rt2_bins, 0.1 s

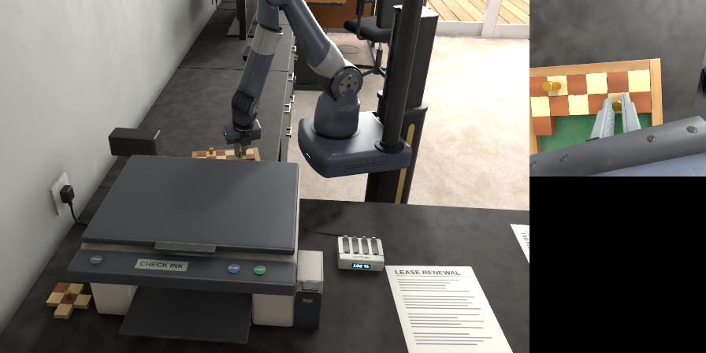R 372 -43 43, 3 -32 -95, -99 -12 1, 13. Base. Camera 614 1339 855, -19 -82 -54, -97 23 0

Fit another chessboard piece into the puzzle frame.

0 128 128 128 128 128 128 189 128 128 128
